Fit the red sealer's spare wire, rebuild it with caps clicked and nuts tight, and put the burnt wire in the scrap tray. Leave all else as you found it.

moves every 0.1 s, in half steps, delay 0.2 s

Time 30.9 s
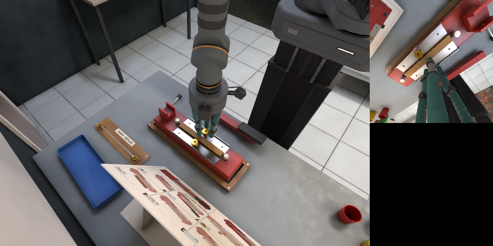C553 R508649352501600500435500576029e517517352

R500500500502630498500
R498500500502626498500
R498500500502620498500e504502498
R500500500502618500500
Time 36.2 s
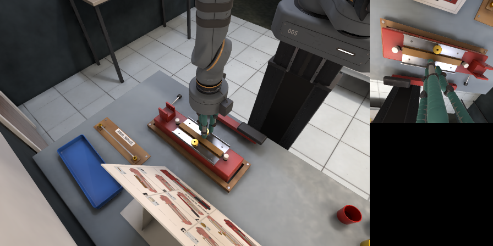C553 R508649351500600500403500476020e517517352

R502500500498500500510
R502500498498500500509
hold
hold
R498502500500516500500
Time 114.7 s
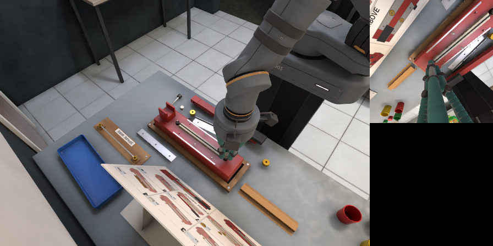C553 R522646328500600500428500570013e555526341

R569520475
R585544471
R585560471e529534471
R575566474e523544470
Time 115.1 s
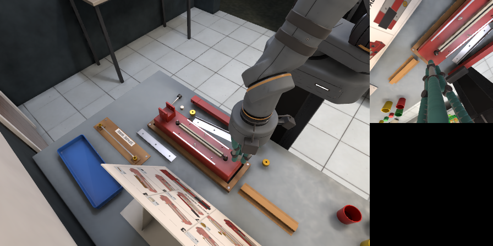C553 R533648324500600500428500570014e561524339

R552564481
R529556489
R513542495
R502526500
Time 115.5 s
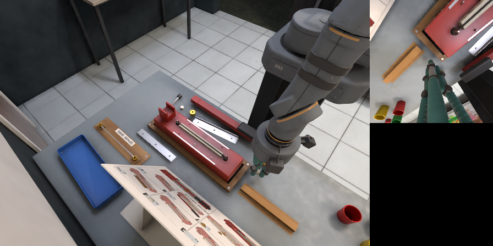C553 R548663319500600500428500570014e565534331

R500512502
hold
hold
R500500500
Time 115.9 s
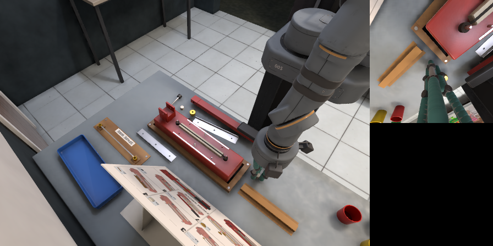C553 R548667319500600499428500570013e564537330

hold
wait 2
R500500500500500500510
hold
hold
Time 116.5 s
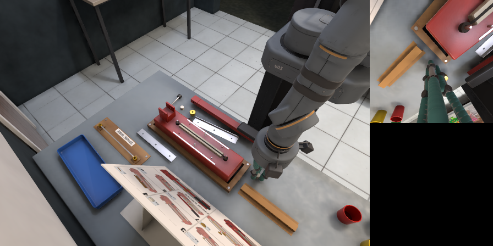C553 R548667319500600500428500570013e564537330

hold
hold
hold
R500494500
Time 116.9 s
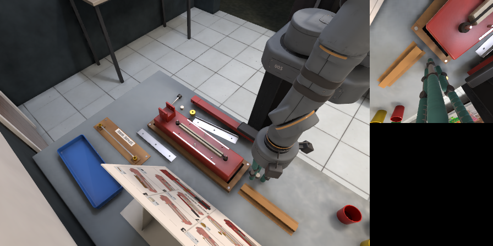C553 R548667319500600500428500570023e564537330

R500478500
R492456503
R473432509
R450422517
R425430524502500498500
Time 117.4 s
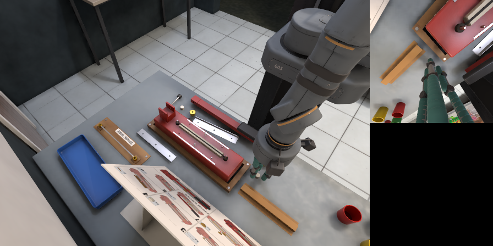C553 R547662319500600500428500570023e566533332

R413446529
R413466529
R429484525
R454504517
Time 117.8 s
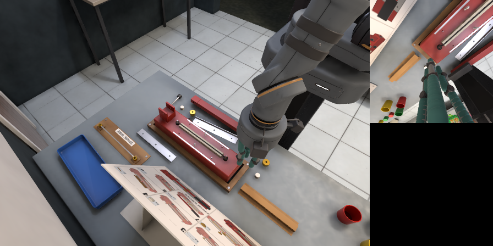C553 R533647324500600500428500570023e563524339

R477514508
R492512503
hold
hold
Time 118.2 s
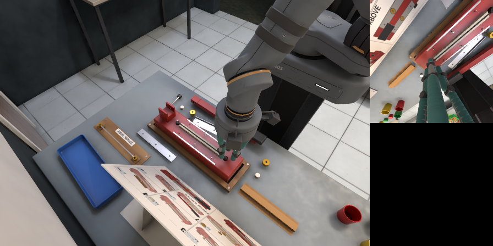C553 R523646328501600500428500569023e555525340

hold
R500506498
R500514498
R500520500
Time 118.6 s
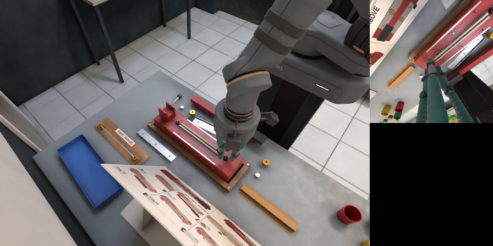C553 R522647328500600500428500570023e555525340

R500522500
R500518500
R500512500
R500506500
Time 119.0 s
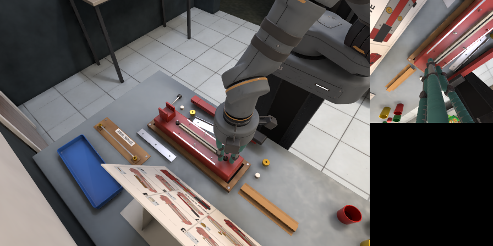C553 R522651328500600501428500570023e553528339

R500504500
hold
R500500500498500500476
hold
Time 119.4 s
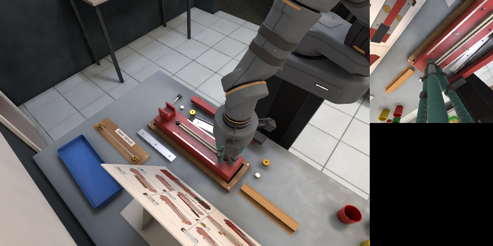C553 R522653328500600501428500570023e552529339

hold
hold
hold
hold
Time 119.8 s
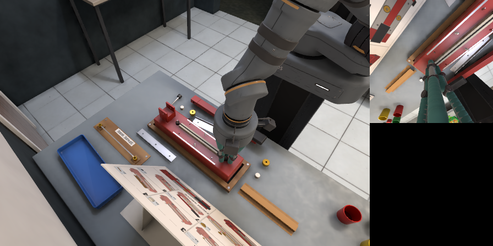C553 R522653328500600500428500570013e552529339

hold
hold
hold
R502496498
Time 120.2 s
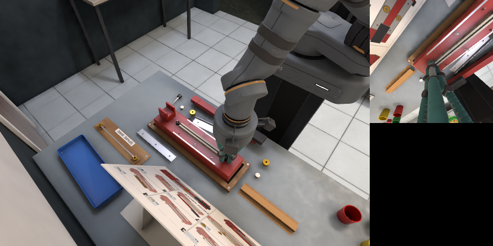C553 R522653328500600500428500570012e552529340

R502494498
R500492498
R500494498
hold
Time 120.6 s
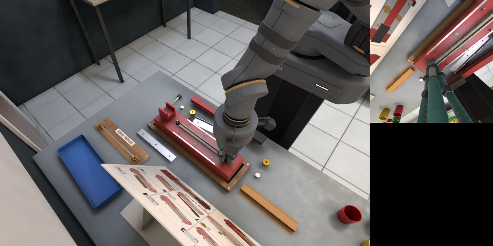C553 R522652328500600500428500570012e552528340

R502498500
hold
hold
R500488498e516496506
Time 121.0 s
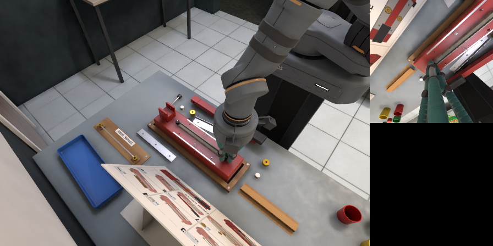C553 R522651328500600500428500570012e553528340

R500472498e519486506
R498456500
R492448499
R470444503500500502500
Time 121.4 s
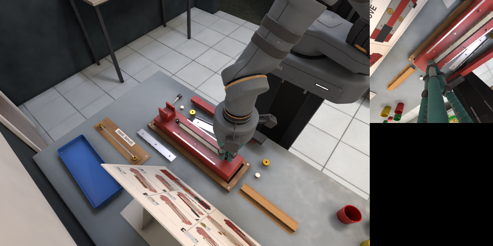C553 R523647328500600500428500570012e556525341

R447448507498500504500
R421464510496500504500
R398482510496500504500
R384498510493502505500
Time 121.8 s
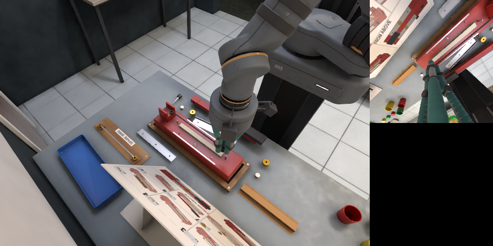C553 R517637329498600499428500570012e557521343

R380508510491502509500
R377512505489500511500
R376514497489500513500
R374516489489502513500
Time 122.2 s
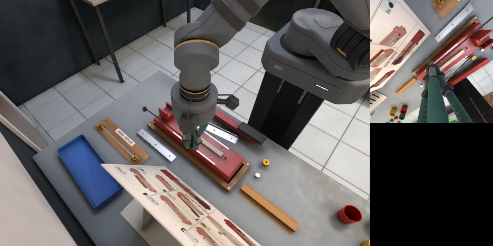C553 R493635331495600495429500570012e542525345

R377516481488502515500e437554504
R378514471488502515500e436556499
R381516464488502515500
R382520456489502513500
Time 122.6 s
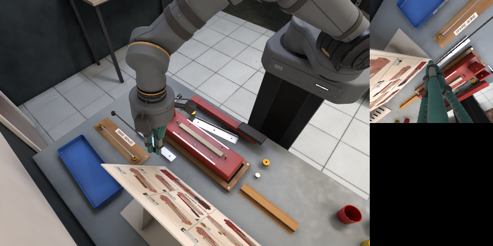C553 R467638329488599488429500570012e526535346

R386524452489502511500
R400534457491502511500
R415544463491500511500
R437554471491500509500
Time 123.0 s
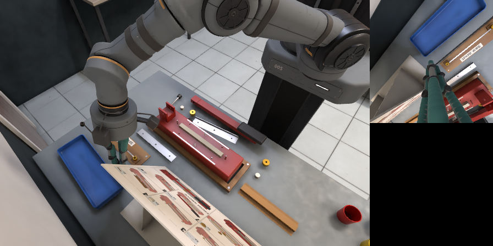C553 R442642321482597481430500571012e509548345

R458560480
R479550488495502506500
R493536493
R500518498
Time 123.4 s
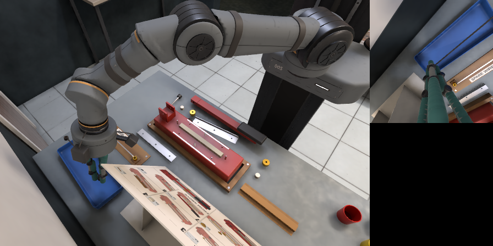C553 R428653316478595477430501571012e498562344

hold
hold
hold
R502510496500504500500
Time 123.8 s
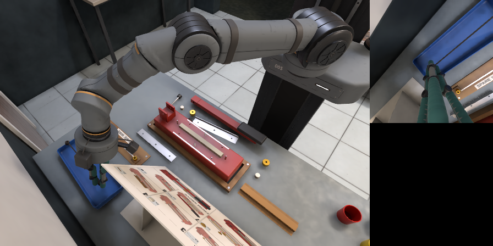C553 R427658315476594476430500572012e498565344

R503518492500508500500
R503522492502508500500
R500522496
R500520500
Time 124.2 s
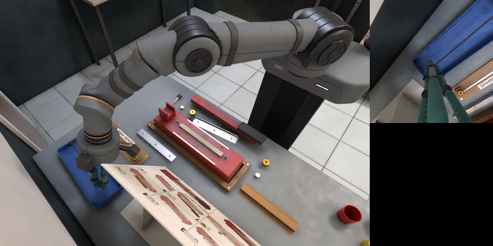C553 R427660314475594477433500574012e498566343

R500514502
R500506500
hold
hold
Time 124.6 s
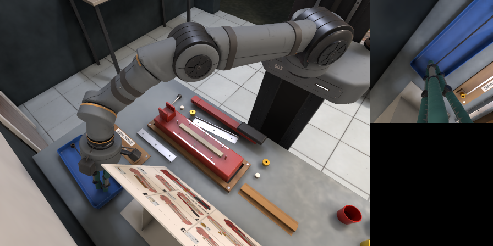C553 R427664314475594478434500575012e498569342

hold
R500500500500502500510
R500500500500502500509
hold
hold
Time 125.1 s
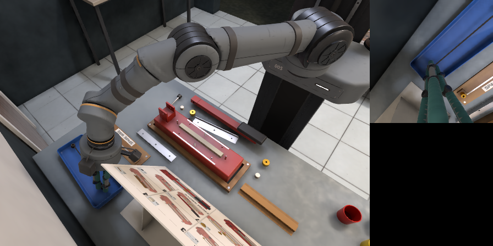C553 R427664314474594478434500576014e498569342

R500498500
R500484500
R500468500
R501458506500498500500
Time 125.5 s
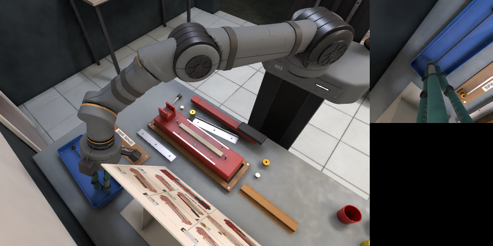C553 R427664314474594478434500576021e498569342

R504462517502494498500
R509474549511484495500
R516488580517470492500e493482533
R521498607523458488500e482486542
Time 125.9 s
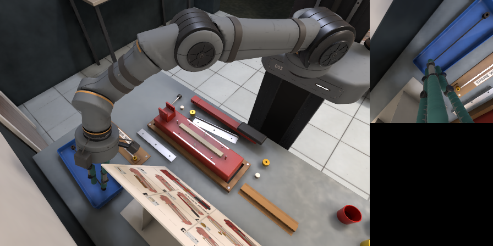C553 R428656316475595479432499573021e499563343

R524500617528448485500
R523504609528444481500
R519506592524448480500
R514510564518462484500
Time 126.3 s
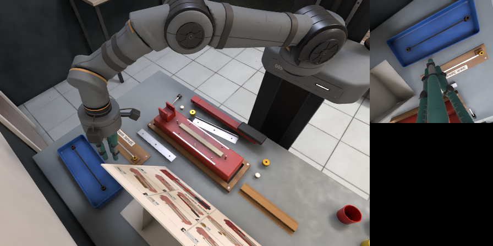C553 R433655339489599490412495547021e496559351

R508512537511478489500
R505508515505490494500
hold
hold
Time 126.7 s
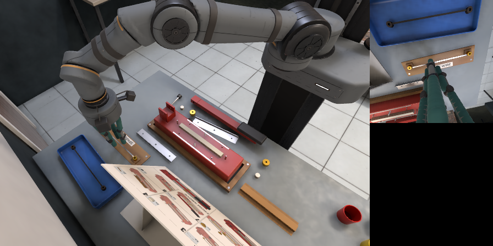C553 R435657350500600500403500524021e489560357

hold
R504512500
R508524499502500502500
R508528499
R502522498
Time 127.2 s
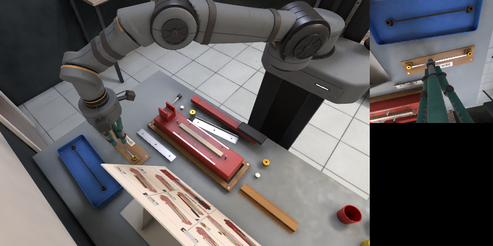C553 R435658351500600500403500523021e489560357

R500514500
R500506500500500500479
hold
hold
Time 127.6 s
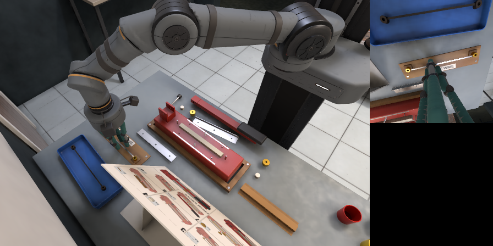C553 R436663350499600501403499523021e489563356

hold
hold
hold
hold
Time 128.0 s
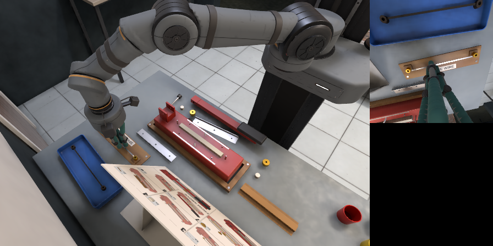C553 R436663350499600501403499523009e489563356

hold
R500498500
R504484498
R515466493
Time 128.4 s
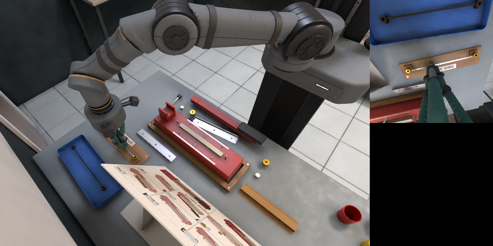C553 R436663350499600501403499523008e489563356

R544452478
R576448464
R599452456
R609456457
